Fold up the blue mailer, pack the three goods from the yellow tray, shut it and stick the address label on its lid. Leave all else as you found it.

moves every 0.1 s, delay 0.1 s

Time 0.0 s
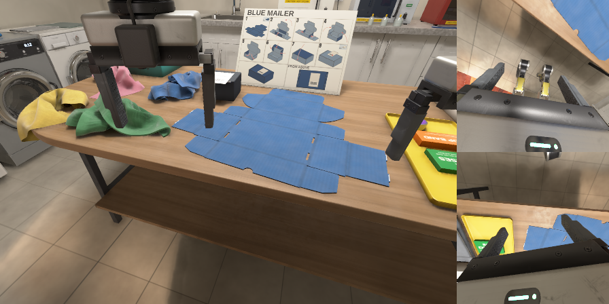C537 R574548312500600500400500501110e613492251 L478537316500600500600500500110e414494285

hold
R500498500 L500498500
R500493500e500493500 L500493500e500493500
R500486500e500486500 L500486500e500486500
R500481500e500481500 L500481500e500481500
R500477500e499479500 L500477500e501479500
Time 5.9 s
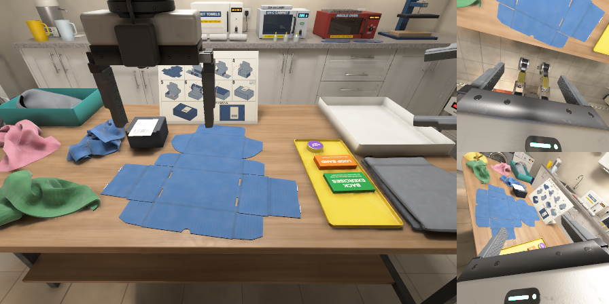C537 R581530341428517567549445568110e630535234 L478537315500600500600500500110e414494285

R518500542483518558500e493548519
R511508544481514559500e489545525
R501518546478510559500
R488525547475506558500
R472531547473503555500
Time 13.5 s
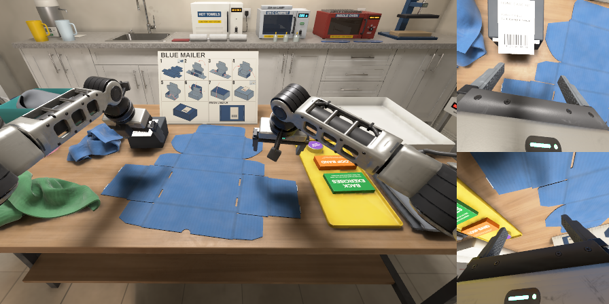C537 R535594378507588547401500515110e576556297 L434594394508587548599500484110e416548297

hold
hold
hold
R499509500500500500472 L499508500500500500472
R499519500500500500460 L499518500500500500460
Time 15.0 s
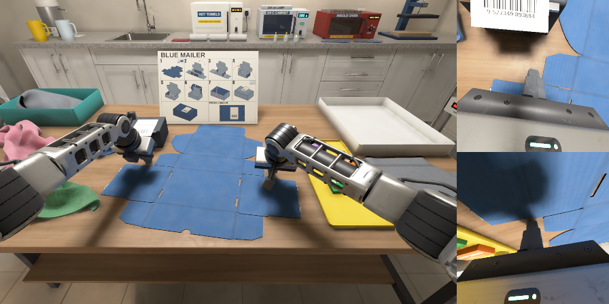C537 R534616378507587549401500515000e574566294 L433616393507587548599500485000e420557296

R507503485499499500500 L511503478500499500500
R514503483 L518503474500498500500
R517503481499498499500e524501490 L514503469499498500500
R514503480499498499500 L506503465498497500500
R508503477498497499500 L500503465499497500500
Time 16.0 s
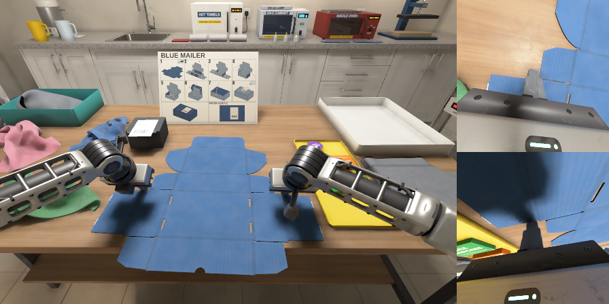C537 R540616356502587550400500505000e594569282 L438616360503587550600500495000e393562275

R500503473498497500500 L499504464498496500500
R500501474497497500500 L498502467498497500500
R501486485496501504500e510492497 L498491480498499498500
R501471497494506508510e507486504 L498479492498500495500
R501471503492511514508 L498477497499500489500
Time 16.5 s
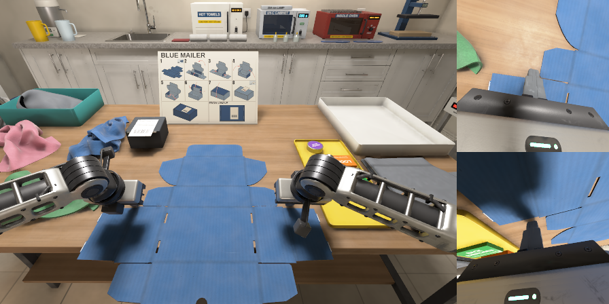C537 R540610347497589546400494506010e600566279 L438611347505587549600495499000e385558268

R500481501489515518500 L497487494499501484500
R501487500487517521505 L497494491499501481500
R500490501487518522510 L496496490499501480500
R501492501488518521500 L496497490499501480500
R500492501488517520504 L496498490500501480500
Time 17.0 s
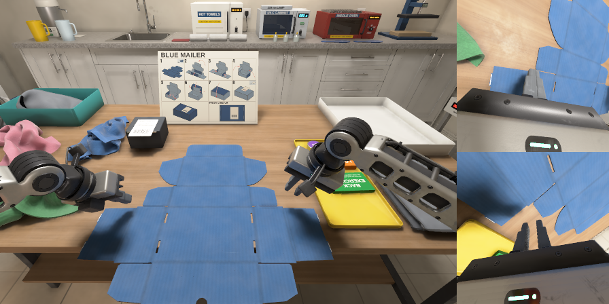C537 R541602347473592530417463541016e601566278 L436607342535581547592461498000e378554256

R500491501487517520500 L496497489500501480500
R500491501486517521505 L496497489499501479500
R500492502485517520500 L496496488499502479500
R499493502483517518504 L496496487499501479500
R498493502482516517500 L496496485500501479500
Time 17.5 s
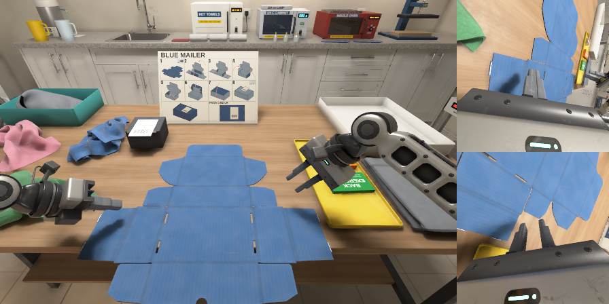C537 R540597348447583518453454576029e601569276 L433605336564562545570429497000e374551246

R499494503481515517504 L497497484500501479500
R499495503479514516500 L498497482500500480500
R499495503478513516504 L499497480500500481510
R499495503478512515500 L500498477500500482507e500507483
R498495503478511513504 L501499476500499483500e501511478
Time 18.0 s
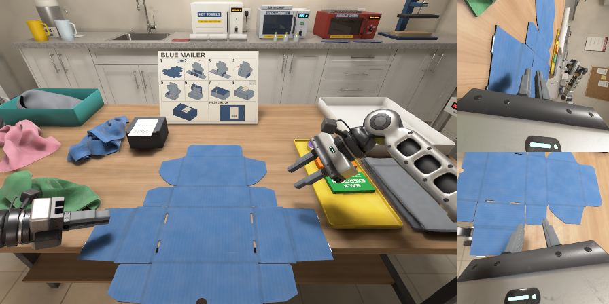C537 R540594350426567504488482598037e597570279 L432604325583534545540408497009e373553237

R498496503479510512500 L502501474500498486500e503515474
R499496503481509511500 L504503472500498490504e504514471
R499497503481508511504 L505504470499498491506e506514468
R498497504478508512500 L506505466499498491500e509515464
R498496505475508513503 L506505463500497490503e513517459
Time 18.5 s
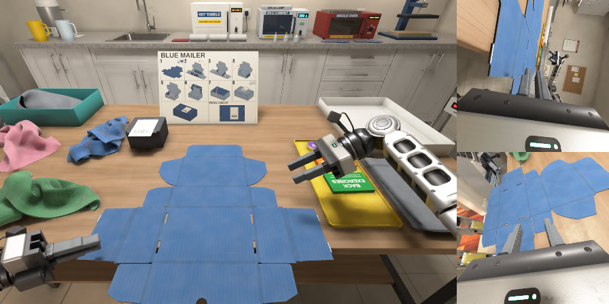C537 R539592351412548494505522597045e591570283 L434605309586517548520402499010e376561220

R498495506474508513500 L506505462500497490500e518519456
R498496506473508513504 L506506462500497490505e523520456
R498496506473507514500 L507508464500497491500e528520458
R498497506474506513503 L508512470500497492515e530521466
R499498506478505511500 L509518484499499495500e526523483
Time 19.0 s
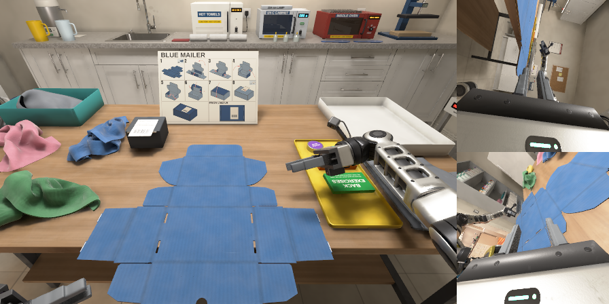C537 R538590355402519489505569573055e582567290 L437609289584501554502400499033e389572197

R499498505481504509500 L509522496499500498500e521524496
R499499505485504507500 L508519500500500499500e517521501
R500500503492502503500e489488509 L504511500
hold
R500500500500500500500
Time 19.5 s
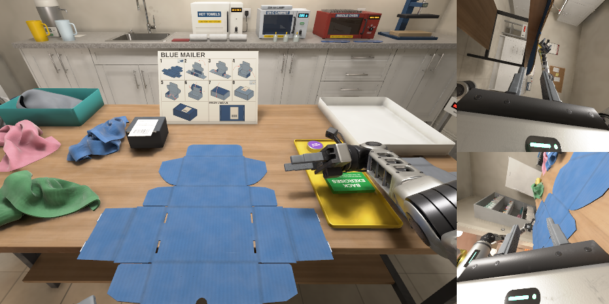C537 R538589357401506492501583555055e575561295 L440617288584500554500400500033e396580196

hold
R500500500
hold
hold
L514500509500500500496e511511502
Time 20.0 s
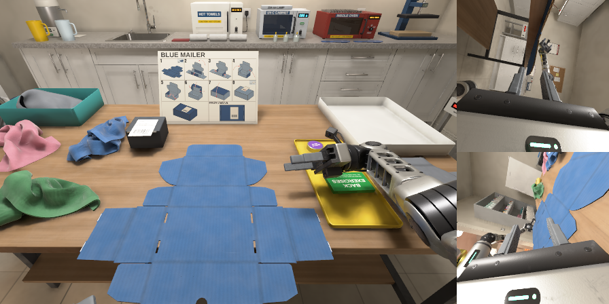C537 R538589356401506492500583556055e576562295 L440617288584500554500400500033e396579196

L528500518500500500492e516519507
L531500520e511517511
L527500518e507513512
L518500511e504507508
L508500505500499500475
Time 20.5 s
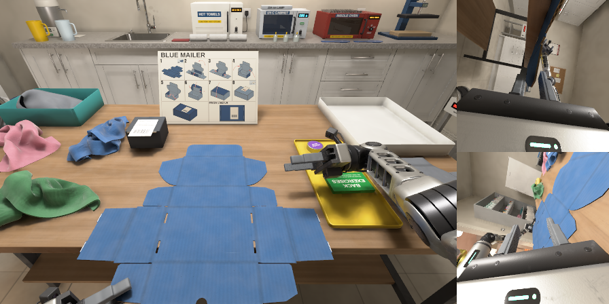C537 R538589356401506492501583555055e575561295 L454617297584500554500400500025e402588201

hold
L500500500500500500500
hold
L500501500502500500500
L500505500510500500500
L500510501519500500500
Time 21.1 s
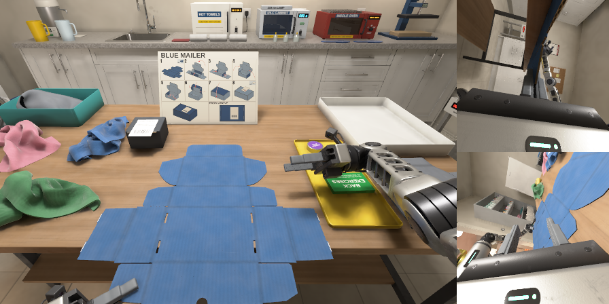C537 R538589356401506492500583556055e575561295 L455618297584496554500400493002e405590202

L500512502523500500500
L499513503523499501500
L499514504523499500500
L500515506523500500500
L501514508524500500500
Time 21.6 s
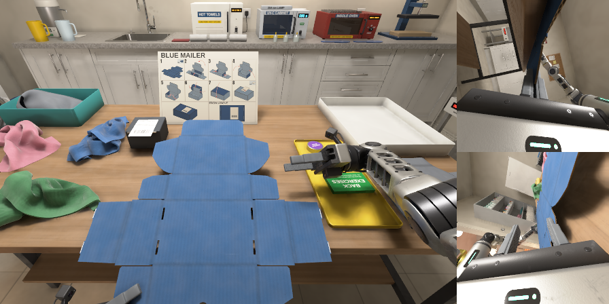C537 R538589356401506492501583556055e575561295 L455626299584473547499413451002e418601213

L501514508524499500500
L500513509524499500500
L500511510522500500500
L500506507513500500500
hold
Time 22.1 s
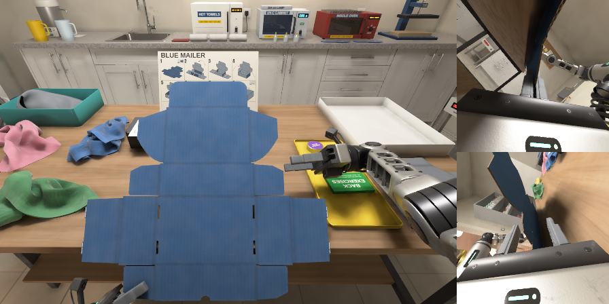C537 R538589356401506492501583555055e575561295 L455632303584457533499438421002e424605236

hold
hold
R497498498502500500497
R493494494505500500500
R493491492506500500500
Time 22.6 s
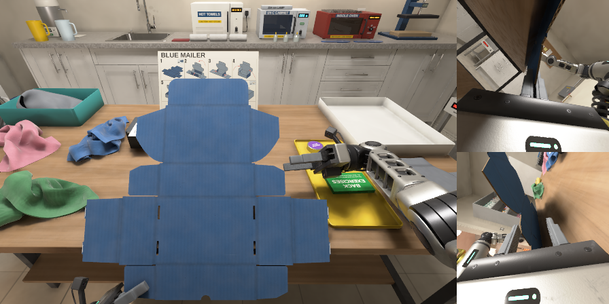C537 R536588355401507492501581559052e580568290 L455632303584457533499438421002e424605236

R492491493505500500500
R491492493505500501500
R492492492506500501500
R492492492506500500500
R492493493505500500492
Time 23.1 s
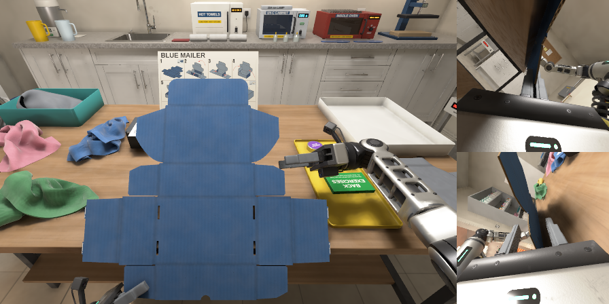C537 R532584351401508492501574567052e585575283 L455632303584457533499438421002e424605236

R481495494504500500500
R464499495503500500482
R457502495
R463502497 L500500500
R476502498
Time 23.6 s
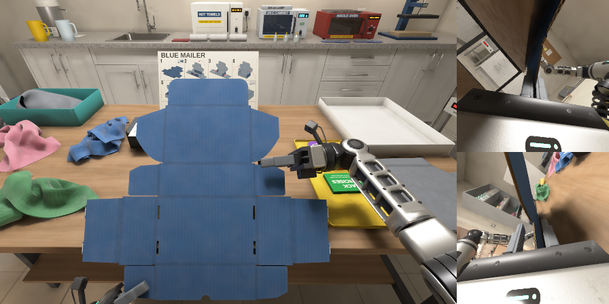C537 R515583348401508493501571570034e580581281 L455632303584457533499438421002e424605236

R488501499500500500466
hold
hold
hold
hold
R500500499506500500500 L500497498494500500500
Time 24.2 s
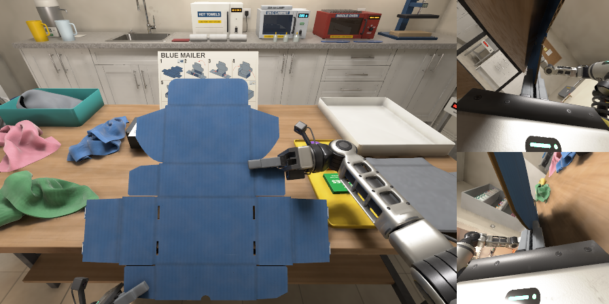C537 R511583348401508493501571570003e579581281 L455632303584457533499438421002e424605236

R500499499515500500500 L500493494484500500500e490499463
R499501500517500500500 L500489492478500500500
R499503502514500500500 L500488492476500500500
R499506503512500500500 L500487493475500500500
R500508503510500499500 L500486494474500500500
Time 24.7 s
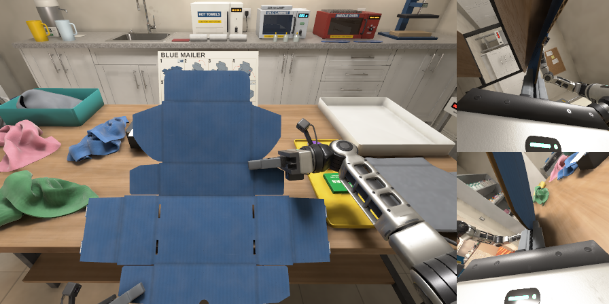C537 R512584349401509495500552586003e578582281 L455626300584474548501412452002e417601214

R500509503509500499500 L500485495473500499500
R500510503508499499500 L501485496473500499500e473477477
R499510503506499499500 L501485498472500499500
R499511502505499499500 L500485499471500499500
R499513501505499500500 L500486500471500500500
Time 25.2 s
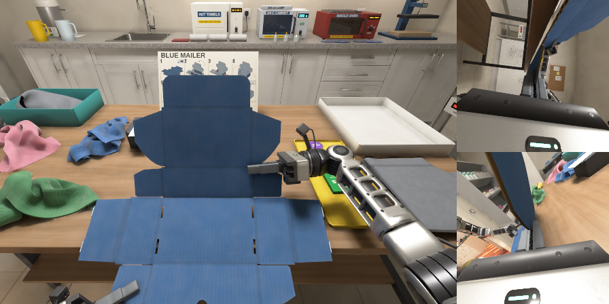C537 R512590351401510496501541591003e576582281 L455618297584501555500400502003e402588202

R499513501505500500500 L500487502471500500500
R500513501504500500500 L500487503470500499500e455461522
R500513500503500500500 L500487504470500499500e455455533
R499513500503499500500 L500488506470500500500
R499514500504499501500 L501489507470500500500
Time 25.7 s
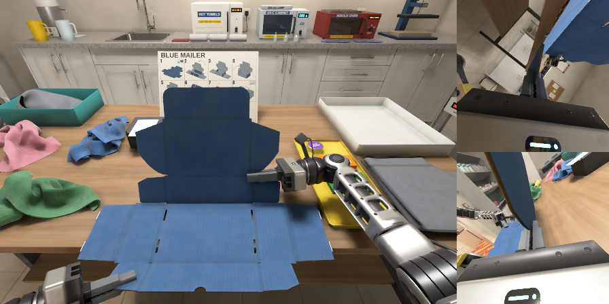C537 R512597351401511497501535594003e574583282 L455611299584530545500416555003e378565215

R499510499 L501490508470500499500
R499504499 L500491509469500499500e489475537
R499502499500500500500 L499493510469500499500e498494528
L500496511469500499500
L501497511469500499500
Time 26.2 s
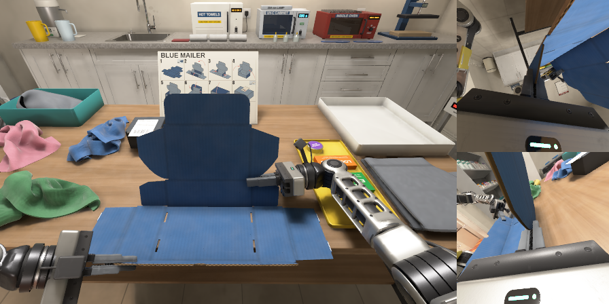C537 R512600351401510497501533595003e573583282 L454607304584550522500460591002e373554234

L501497512469500499500
L501499512469500499500
L502500512469500499500
L502501512469500499500
L502502512470499499500
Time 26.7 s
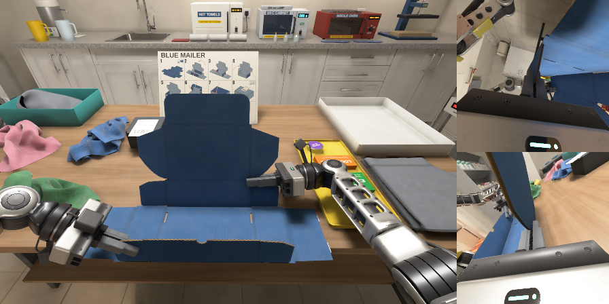C537 R512600351401510497500533594003e573583282 L454606310583554490500517598002e380566250

L502504512470499499500
L501505512470499499500
L501504509478499499500
L502501504490499499500
hold
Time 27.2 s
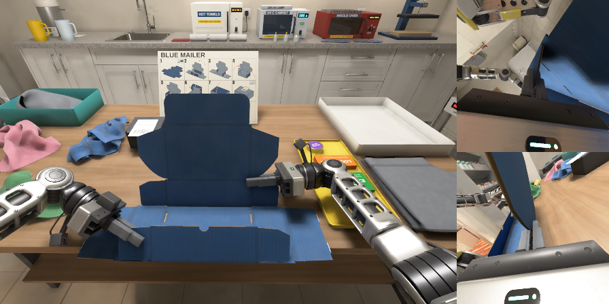C537 R512600351401510497501533594003e573583282 L454608315583546468500557582002e389571263

hold
L501500500502499499500
L501498498512500499500
L501496495523500499500
L501496492528500499500
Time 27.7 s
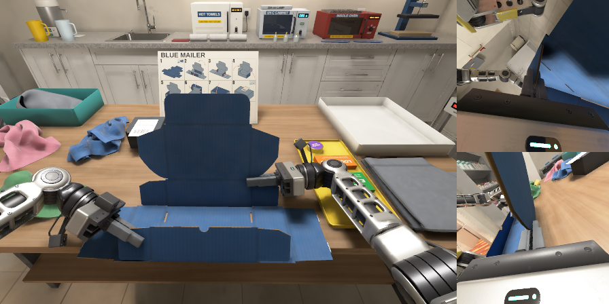C537 R512600351401510497501533595003e573583282 L454607313583551477500541591002e386569258

L500497491528500499500
L499498491527500500500
L498499492526500503510
L493501494523498511509
L488504497520496518508
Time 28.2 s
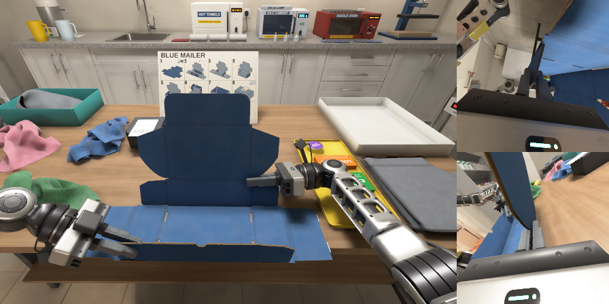C537 R512599351401510497501533595003e573583282 L453606309579561507498491600012e376560243

L485504499519496520500
L485503500519496519515
L487500502519495519500
L490497505518495518500
L497492514514495515500
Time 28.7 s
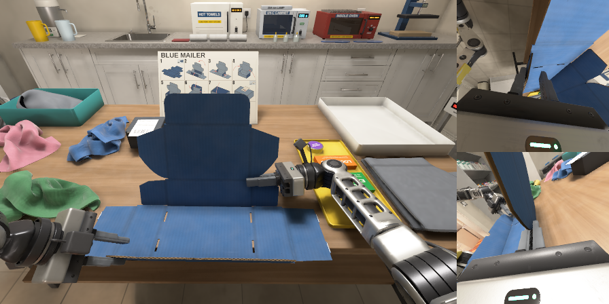C537 R511600351401510497501533595003e573583282 L446606309551577538500456590028e371545237

L505488523510494512500
L513487526504494510500
L520489523498495508500e522544536
L526493517494496505500e526537541
L530496510491498503500
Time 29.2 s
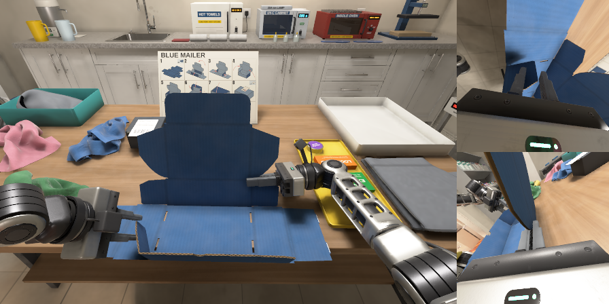C537 R511599351401510497500533595003e573583282 L454601320533583545500452588028e380564251

L532501501490499503500
L532505494491499503500
L528508487493498505500
L523511481495498506500
L516511478499498506500
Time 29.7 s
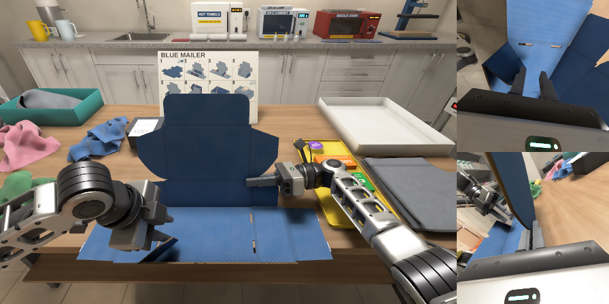C537 R511599351401510497500533595003e573583282 L470604316525591533500466594028e395575267

L509507480503498505500
L504485495503499502500
L500461513502501500495
L489462520503509499500
L477477520506518497494
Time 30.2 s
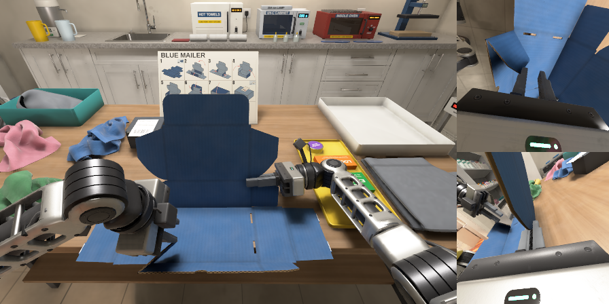C537 R511600351401510496500533594003e572583282 L471593316523590537505461592023e397573271

L469490520509524495500e460475468
L467497520511527495494e461474462
L466499520511527495500
L465499520511527495497
L464499520512528495500
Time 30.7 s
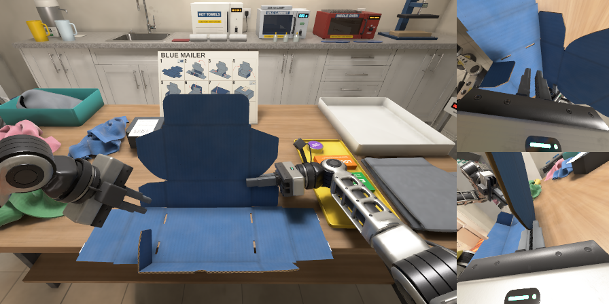C537 R511600351401510496500533594003e573583282 L452591327549580535542443571005e379560254

L465500520512529495495
L470505525512529495500
L478511530512529494500
L489518534511527495500
L499524536510523496500
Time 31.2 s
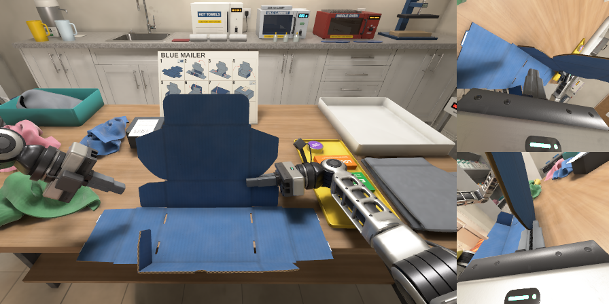C537 R511600351401510496500533594003e573583282 L438595342572567519562426528000e385565261

L506527534509520497500
L510527530507517498500
L512526526506514499500
L518524516504508500500
L522522505502503501500
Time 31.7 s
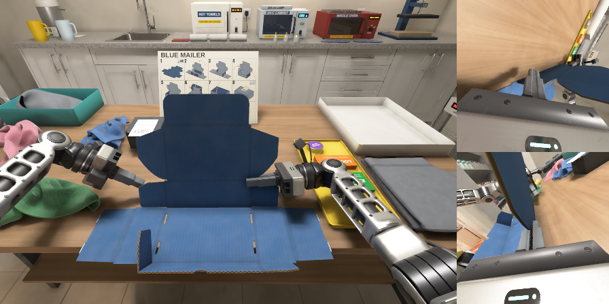C537 R511600351401510496500533594003e573583282 L444608357579561505561421500000e405568282

L512511490
R500501500 L499497477
L494489470501498502500
L499487469503496505500
L507488472506493509500
